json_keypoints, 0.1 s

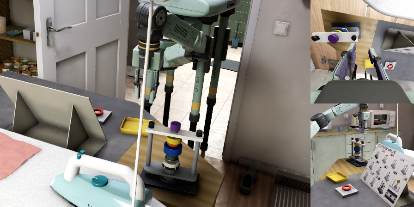R 764 217 294, 0 -1 -100, 28 -96 1, 35. Camera 1670 732 760, -80 -42 -43, -50 86 8
{"arm": {"points": [764.9, 218.3, 414.0, 756.6, 244.0, 293.8, 772.1, 190.9, 294.1]}}

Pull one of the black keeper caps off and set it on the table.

{"arm": {"points": [775.3, 247.3, 398.0, 767.2, 274.1, 278.1, 783.7, 221.3, 277.9]}}
